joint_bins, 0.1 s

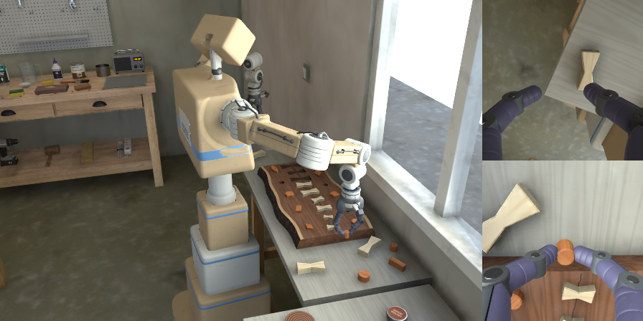R joints 93 71 -111 101 -71 -3 -51, 322 -472 78, 1 0 -100, -99 16 0, 11, tips 0 -12 145, 0 17 146. L joints 120 66 -123 124 -78 6 -105, 299 398 167, 0 0 -100, 34 -94 0, 40, tips 0 29 146, 0 -28 147. Torso joints 599. Base. Camera -384 -1566 996, 26 85 -45, 95 -31 -4

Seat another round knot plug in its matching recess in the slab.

127 118 132 133 125 128 143 0 128 130 126 128 125 124 128 128 128 128 128 128 128 81 128 128 128 128 128 128 128 128 128 128
